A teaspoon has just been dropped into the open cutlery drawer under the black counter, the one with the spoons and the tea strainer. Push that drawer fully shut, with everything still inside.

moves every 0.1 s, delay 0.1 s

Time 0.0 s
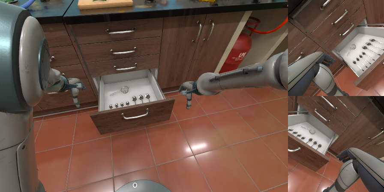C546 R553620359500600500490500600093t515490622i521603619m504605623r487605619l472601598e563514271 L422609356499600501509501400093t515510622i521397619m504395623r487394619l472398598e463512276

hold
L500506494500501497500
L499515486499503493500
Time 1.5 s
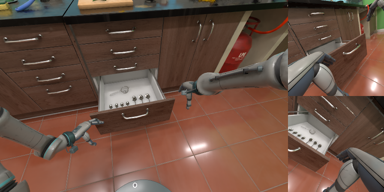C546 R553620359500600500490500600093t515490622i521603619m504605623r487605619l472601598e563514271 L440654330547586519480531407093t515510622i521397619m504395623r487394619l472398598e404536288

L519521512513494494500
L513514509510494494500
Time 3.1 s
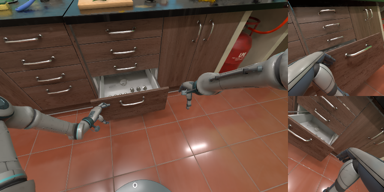C546 R553620359501600500490500600093t515490622i521603619m504605623r487605619l472601598e563514271 L441662370543579543501547412093t515510622i521397619m504395623r489399621l471398598e399561296

L491499552499493502500r496491497l501501500
L491499552499494502500r496491496
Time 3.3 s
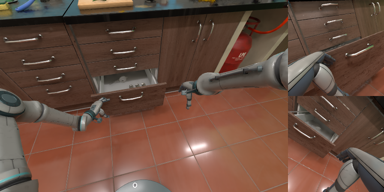C546 R553620359501600500490500600093t515490622i521603619m504605623r487605619l472601598e563514271 L440662378541580544504546411093t515510622i521397619m504395623r489398621l471398598e403562300

L491499551499494502500r496490496
L491499551499494502500r497489495l500502501
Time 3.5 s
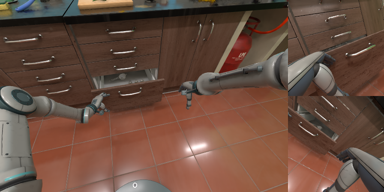C546 R553620359501600500490500600093t515490622i521603619m504605623r487605619l472601598e563514271 L438662392537581545508545411093t515510622i521397619m504395623r488398621l472399598e408564304

L491499551499494502500r497489495
L491499551499494502500r497489495
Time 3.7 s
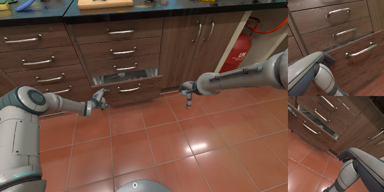C546 R553620359501600500490500600093t515490622i521603619m504605623r487605619l472601598e563514271 L436662403535582545511544411093t515510622i521397619m504395623r487396620l472399599e413567307

L492499546499494502500r497489495
L493498540499495502500r498490495
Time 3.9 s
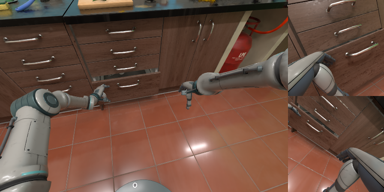C546 R553620359501600500490500600093t515490622i521603619m504605623r487605619l472601598e563514271 L435662411532583545514543411093t515510622i521397619m504395623r486394620l472400599e419573310

L494498531500496502500
L496498524r500495497
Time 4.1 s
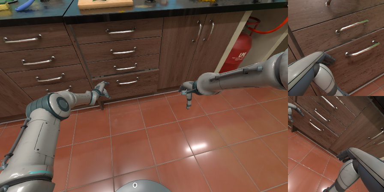C546 R553620359501600500490500600093t515490622i521603619m504605623r487605619l472601598e563514271 L433661422529584545517542411093t515510622i521397619m504395623r485391618l472400599e424579311

L497499518501498501500r501496498
L498501512500498501500r502505502
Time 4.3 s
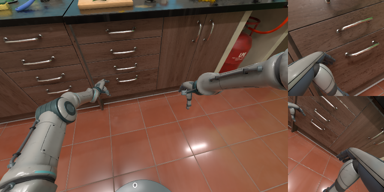C546 R553620359501600500490500600093t515490622i521603619m504605623r487605619l472601598e563514271 L432661426528584546518542411093t515510622i521397619m504395623r485387616l472400599e427584312

L498500507r501503502
Lr500498500
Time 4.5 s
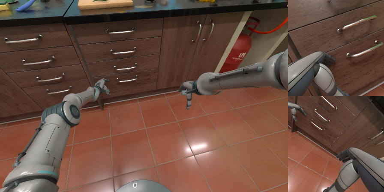C546 R553620359500600500490500600093t515490622i521603619m504605623r487605619l472601598e563514272 L431661429526584547520543412093t515510622i521397619m504396623r488397620l472400599e429588312

hold
Lm500496499r499492497
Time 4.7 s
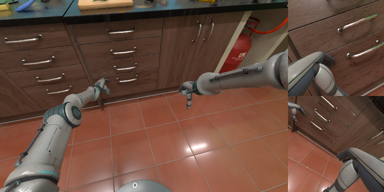C546 R553620359500600500490500600093t515490622i521603619m504605623r487605619l472601598e563514272 L431661429526584547520543412093t515510622i521397619m504398623r488400621l472400599e430590311

Lr499491497
Lm499495499r499490496
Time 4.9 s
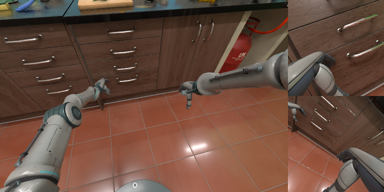C546 R553620359500600500490500600093t515490622i521603619m504605623r487605619l472601598e563514272 L431661429526584547520543412093t515510622i521397619m504398623r488400621l472400599e430590311

L501501497m499494499
L503501488r499489496
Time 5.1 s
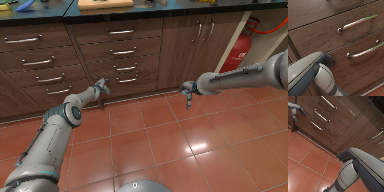C546 R553620359500600500490500600093t515490622i521603619m504605623r487605619l472601598e563514272 L431661429526584547520543412093t515510622i521397619m504397623r488399621l472400599e430590311

L505500478m500495499r499489496
L508499466m501500500r500498500
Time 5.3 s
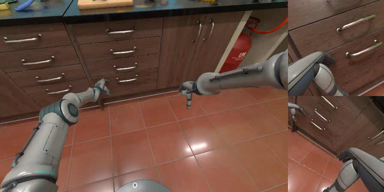C546 R553620359500600500490500600093t515490622i521603619m504605623r487605619l472601598e563514271 L432661426526584547520543412093t515510622i521397619m503393622r487391618l472400599e428587311

L510499455m500502501r500504502
L510500451499500500500e480461492
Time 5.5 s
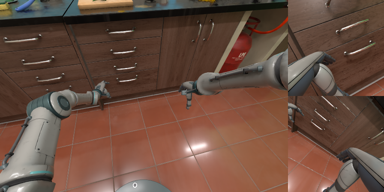C546 R553620359500600500490500600093t515490622i521603619m504605623r487605619l472601598e563514271 L434661418527584547519543412093t515510622i521397619m504392622r487389617l472400599e425578312

L508502454r500504501e466480485
L507503464m500501500e452500476
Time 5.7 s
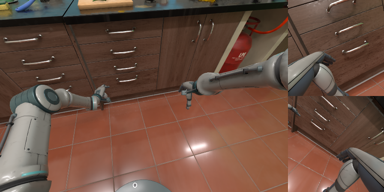C546 R552621359500600500490500600093t515490622i521603619m504605623r487605619l472601598e563515271 L436661407526584547520543412093t515510622i521397619m504394623r487393619l472400599e421569310

L504500483r500501500e467507481
L501498496e488503492
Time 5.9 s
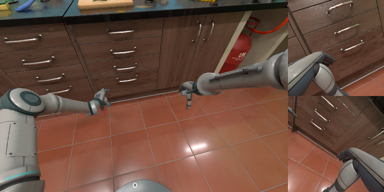C546 R553620359500600500490500600093t515490622i521603619m504605623r487605619l472601598e563514271 L438662401526584547520543412093t515510622i521397619m504395623r487394619l472400599e411568306

hold
hold
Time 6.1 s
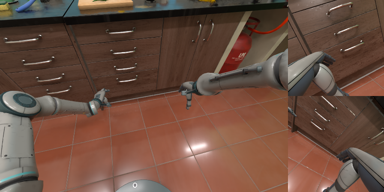C546 R553621359500600500490500600093t515490622i521603619m504605623r487605619l472601598e563515272 L438662401527584547519543412093t515510622i521397619m504395623r487394619l472400599e408570304

hold
hold
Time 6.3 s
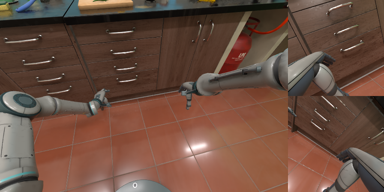C546 R553621359500600500490500600093t515490622i521603619m504605623r487605619l472601598e563515272 L438662401527584547519543412093t515510622i521397619m504395623r487394619l472400599e408570304

hold
hold
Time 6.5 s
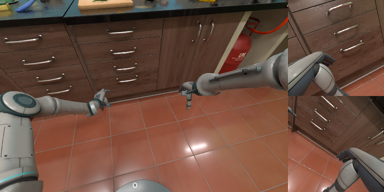C546 R553621359500600500490500600093t515490622i521603619m504605623r487605619l472601598e563515272 L438662401527584547519543412093t515510622i521397619m504395623r487394619l472400599e408570304

hold
hold
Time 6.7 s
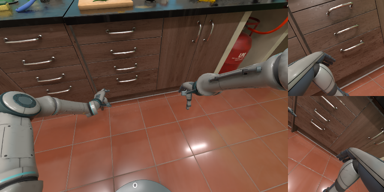C546 R553621359500600500490500600093t515490622i521603619m504605623r487605619l472601598e563515272 L438662401527584547519543412093t515510622i521397619m504395623r487394619l472400599e408570304

hold
hold
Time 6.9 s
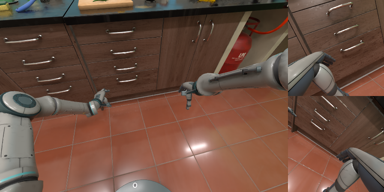C546 R553621359500600500490500600093t515490622i521603619m504605623r487605619l472601598e563515272 L438662401527584547519543412093t515510622i521397619m504395623r487394619l472400599e408570304

done
